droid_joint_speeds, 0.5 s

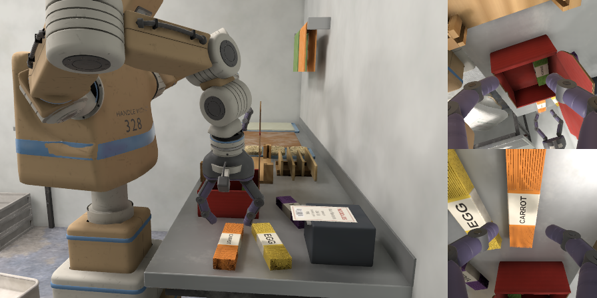R joints 125 52 -120 114 -64 22 -25, 372 -282 66, 0 26 -97, -100 3 0, 51, tips 0 -34 146, 0 33 147. L joints 124 50 -91 130 -65 25 -10, 336 162 173, 11 -45 -89, 96 -17 21, 51, tips 0 34 146, 0 -33 146. Torso joints 389. Base. Camera 441 -949 343, -12 97 -21, 99 12 0

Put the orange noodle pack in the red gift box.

[-0.20, 0.00, -0.04, -0.02, 0.12, -0.18, -0.05, 0.58, 0.000, 0.000, 0.000, 0.000, 0.000, 0.000, 0.00, 0.00, 0.00, 0.00, 0.00, 0.00, 0.00, 0.59, 0.000, 0.000, 0.000, 0.000, 0.000, 0.000, 0.000, 0.000, 0.000, 0.000]
